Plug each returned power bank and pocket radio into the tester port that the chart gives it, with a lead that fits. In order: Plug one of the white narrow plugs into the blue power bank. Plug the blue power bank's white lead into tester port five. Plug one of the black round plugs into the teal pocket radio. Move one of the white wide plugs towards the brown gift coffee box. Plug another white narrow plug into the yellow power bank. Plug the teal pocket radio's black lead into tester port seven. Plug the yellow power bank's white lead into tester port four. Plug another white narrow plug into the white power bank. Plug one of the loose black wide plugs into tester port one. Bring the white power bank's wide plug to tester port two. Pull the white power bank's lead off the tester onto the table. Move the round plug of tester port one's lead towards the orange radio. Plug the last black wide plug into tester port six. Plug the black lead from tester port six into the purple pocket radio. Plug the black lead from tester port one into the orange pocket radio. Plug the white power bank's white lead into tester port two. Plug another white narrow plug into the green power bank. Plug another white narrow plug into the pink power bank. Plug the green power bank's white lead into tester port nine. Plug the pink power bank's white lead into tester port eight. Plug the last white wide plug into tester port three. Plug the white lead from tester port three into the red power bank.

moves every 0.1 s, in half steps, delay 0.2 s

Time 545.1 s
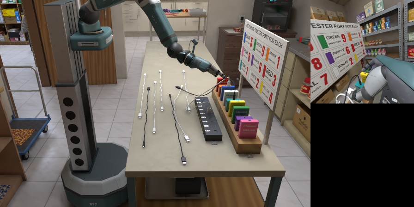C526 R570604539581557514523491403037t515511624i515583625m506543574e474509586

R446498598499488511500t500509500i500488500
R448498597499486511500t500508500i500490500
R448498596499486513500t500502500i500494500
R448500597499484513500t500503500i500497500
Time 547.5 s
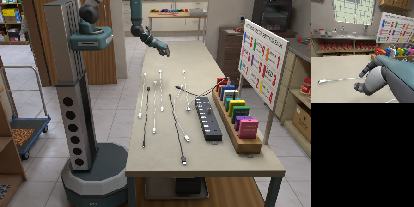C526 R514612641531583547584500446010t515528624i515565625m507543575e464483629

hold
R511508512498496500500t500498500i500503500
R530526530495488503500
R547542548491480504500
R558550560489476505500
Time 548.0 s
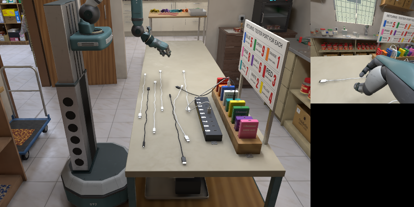C526 R517615644528584547586500449013t515527624i515567625m507543575e466485631

R562554565489476505500
R564556565487476505500
R564556566486476503500
R562556567488476503500
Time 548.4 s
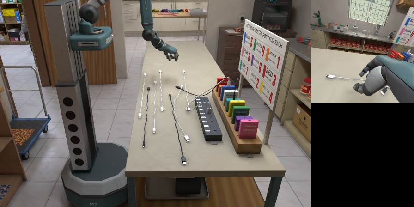C526 R529627658516589543594500465014t515527624i515567625m507543575e475496638

R560554566488478503500
R559552562488480503500
R550544553490482502500
R540536544492486502500
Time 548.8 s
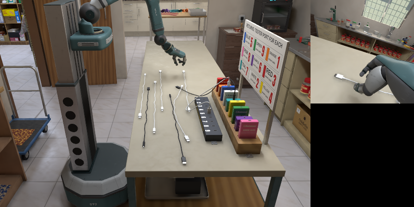C526 R542639671507593537598500482014t515527624i515567625m507543575e481508646

R527522526496492499500
R511508512498496499500
R502500501
hold
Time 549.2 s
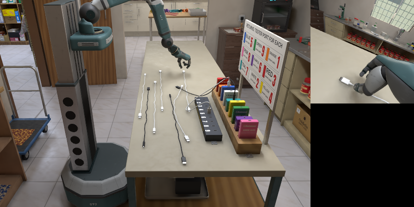C526 R548644678504594533599500489014t515527624i515567625m507543575e483515649

hold
R500520516500496500500
R502540533498492500500
R502544534498492500500
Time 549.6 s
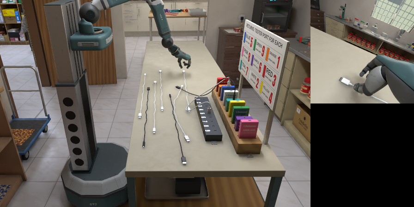C526 R548646679503594533600500490014t515527624i515567625m507543575e484517650

R500536527498492500500
R499524519
R499516513
hold
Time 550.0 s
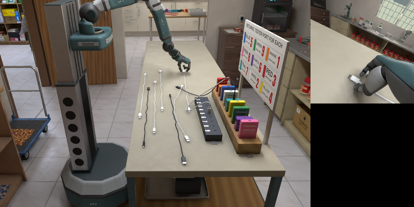C526 R548654685501595532600500495014t515527624i515567625m507543575e485524654

hold
R500504500
hold
Rt501504500i500496500
hold
Ri500496500
Rt500504500i500496500
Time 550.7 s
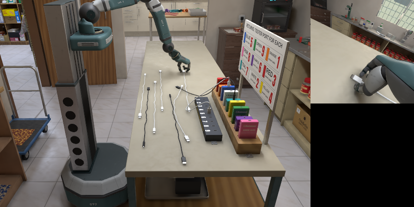C526 R548654686501595532600500496011t515528624i515566625m507543574e485525654

Ri500496500
Rt500504500i501495500
Rt500504500i501495500
Rt499500500i500499500
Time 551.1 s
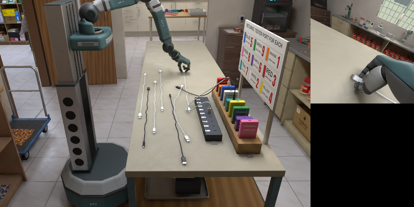C526 R548654686501595532600500496006t516531624i515561625m507543574e485525654

Rt500504499i500497499m500500499
Rt500505498i500496498m500500497
Rt500507498i501495498
Rt500506499m500500497
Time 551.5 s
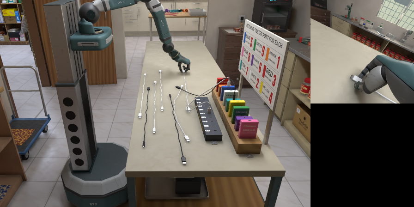C526 R548654686501595532600500496005t516531624i516559625m507544574e485525654

Rm500500497
Rm500500497
Ri500496499m500500497
hold
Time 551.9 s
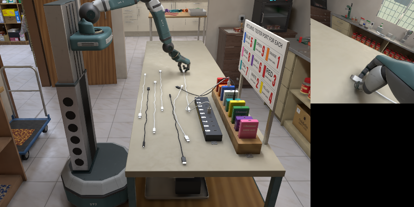C526 R548654686501595532600500496005t516531624i516559625m507544570e485525654

hold
Rm500500498
R501496504t500508498i501493498
R501482514502500500500m500500497
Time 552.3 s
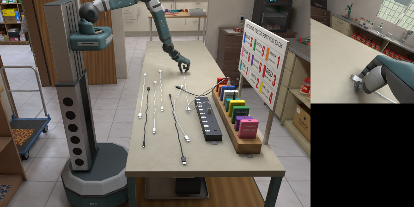C526 R548654686501595532600500496005t516531624i516559625m507544568e485525654

R500476527504498499500i501494498m500501498
R499484539506498499500t501505499i501496499
R499494548506498499500t501504499i501497499m500500501
R500500549506498499500m500499502
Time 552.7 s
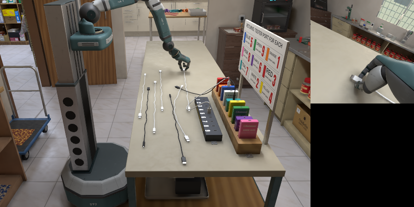C526 R548651690501594534600500496004t515532624i516559625m507545565e484523656

R500500551508498500500i500496499m500499503
R500500549508500500500
R500498549508498500500
R500500549506498500500
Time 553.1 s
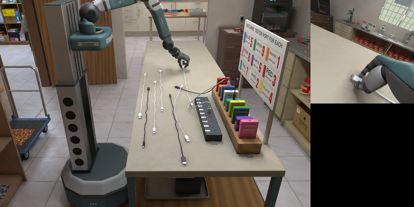C526 R548651701501592538600500497004t516532624i516560625m507544567e482525661

R500502549506498500500
R499502548508498498500
R499504544508500498500
R500508535506500500500
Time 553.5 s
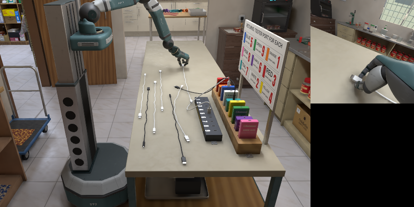C526 R549651711501590543600500499004t516532624i516560625m507544568e481529666

R500514525
R499518513
R499516504
R500508500
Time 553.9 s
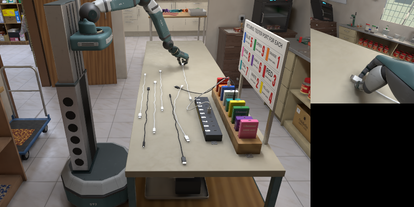C526 R549653718500589546600500499004t516532624i516560625m507544568e481533668

hold
hold
Rt500503499i501497499
Rt500501500i500499500
Rt500499500i500501500
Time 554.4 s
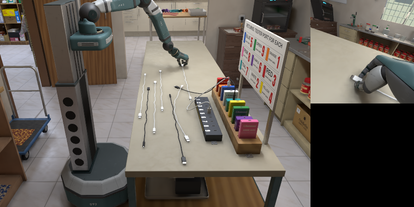C526 R548654719501589546600500499004t516532624i516560625m507544568e481534668

Rt500497500i499503500
Rt500494500i499505500
Rt499493500i499508500m500500502
Rt499493500i500508500m500499503
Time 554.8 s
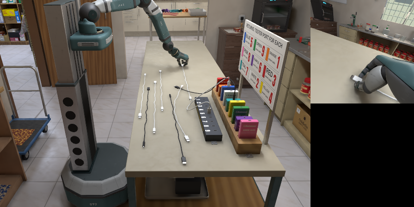C526 R549654719501589546600500499006t516531624i516561625m507544568e481534668

Rt499495500i500507500m500499504
Rt499496500i500505500
Rt499498500m499501503
R500500498t499504500i500496500
